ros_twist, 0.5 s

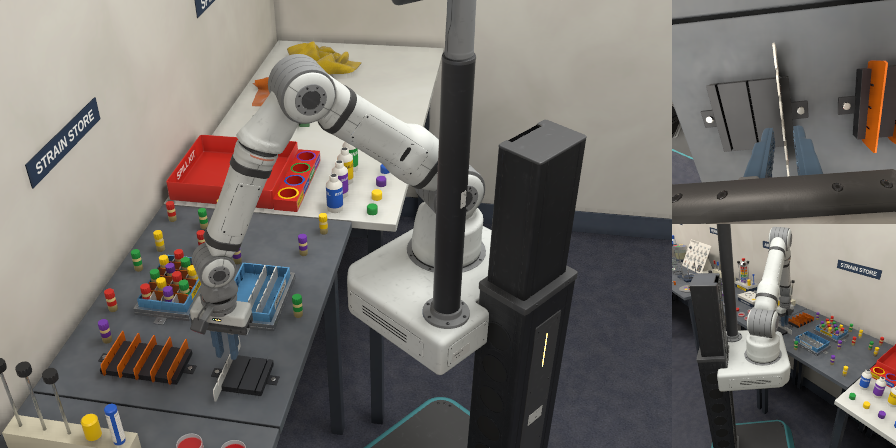R 230 460 55, 1 0 -100, 81 58 1, 20. Base. Camera -846 1051 1190, 63 -52 -57, -66 -75 -4

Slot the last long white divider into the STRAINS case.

twist: {linear: {x: 0.000, y: 0.000, z: -0.036}, angular: {x: 0.00, y: 0.02, z: 0.03}}
gripper: {position: 0.020}
cmd_vel: {linear: {x: 0.000, y: 0.000}, angular: {z: 0.000}}
